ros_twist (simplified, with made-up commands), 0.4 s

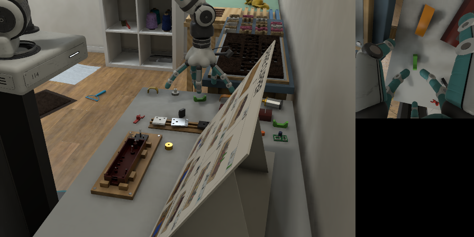R 532 320 854, 0 0 -100, -43 -90 0, 123, tips 0 -75 147, 111 -36 129, 12 16 147, -66 91 132, -19 -6 147. Base. Camera 842 -751 1364, -30 81 -50, 94 34 0

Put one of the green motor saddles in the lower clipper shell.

twist: {linear: {x: -0.001, y: -0.002, z: -0.045}, angular: {x: 0.00, y: 0.00, z: -0.04}}
gripper: {position: 0.127}
thumb: {thumb_x: 0.000, thumb_y: -0.008, thumb_z: 0.001}
index: {index_x: 0.000, index_y: 0.000, index_z: 0.000}
middle: {middle_x: 0.000, middle_y: 0.000, middle_z: 0.000}
ring: {ring_x: -0.001, ring_y: 0.001, ring_z: 0.001}
little: {little_x: 0.000, little_y: 0.000, little_z: 0.000}
cmd_vel: {linear: {x: 0.000, y: 0.000}, angular: {z: 0.000}}
